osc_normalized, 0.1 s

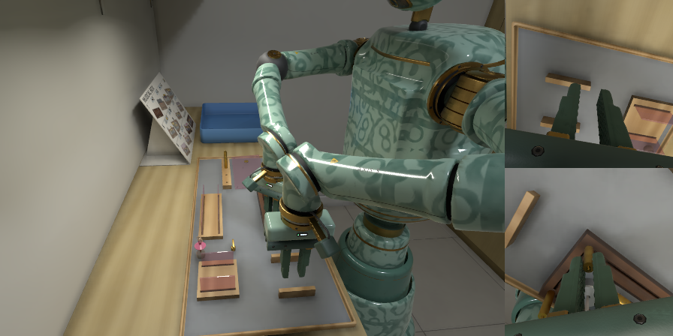R 393 97 78, 0 1 -100, 77 -64 0, 10. L 397 327 135, -1 1 -100, 100 -1 -1, 20. Base. Camera 528 704 570, -11 -86 -49, -99 11 3

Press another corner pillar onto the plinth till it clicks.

[-0.003, -0.001, -0.011, 0.000, 0.000, 0.000, 1.00, 0.000, 0.000, 0.000, 0.000, 0.000, 0.000, 0.64, 0.000, 0.000, 0.000]
